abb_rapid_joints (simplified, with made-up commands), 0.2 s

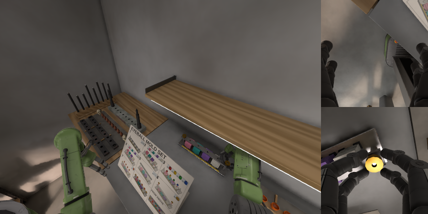R joints 22 -13 86 33 130 134 -103, 486 -364 86, 0 0 -100, -86 -50 0, 19, tips 18 -17 146, 18 17 147, -18 18 147, -18 -18 147. L joints 32 -39 96 61 75 -165 133, 370 379 137, 0 0 -100, 0 -100 0, 126, tips 18 74 147, 18 -74 147, -18 -74 147, -18 74 147. Torso joints 730. Base. Camera 120 6 743, 80 6 -59, 7 -100 0
T_ROB_R: MoveAbsJ [22.3,-12.8,86.1,32.7,129.9,134.4,-102.6], v10, fine, tool0;
T_ROB_R: g_MoveTo 18.8;
T_ROB_R: Set_thumb [18.4,-17.3,146.3];
T_ROB_R: Set_index [18.4,17.5,146.6];
T_ROB_R: Set_middle [-18.4,17.5,146.7];
T_ROB_R: Set_ring [-18.4,-17.9,146.5];
T_ROB_L: MoveAbsJ [32.3,-39.1,96.3,61.2,75.3,-165.0,133.0], v10, fine, tool0;
T_ROB_L: g_MoveTo 126.1;
T_ROB_L: Set_thumb [18.4,74.0,146.6];
T_ROB_L: Set_index [18.4,-74.1,146.5];
T_ROB_L: Set_middle [-18.4,-74.1,146.5];
T_ROB_L: Set_ring [-18.4,74.1,146.5];
Set_torso [730.4];
Set_base [0.0,0.0,0.0];

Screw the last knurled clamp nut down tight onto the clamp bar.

T_ROB_R: MoveAbsJ [22.3,-12.6,85.2,33.8,129.3,135.3,-121.7], v30, fine, tool0;
T_ROB_R: g_MoveTo 10.4;
T_ROB_R: Set_thumb [18.4,-13.7,146.3];
T_ROB_R: Set_index [18.4,12.8,146.5];
T_ROB_R: Set_middle [-18.4,12.9,146.7];
T_ROB_R: Set_ring [-18.4,-13.2,146.5];
Set_base [0.1,-0.1,0.0];
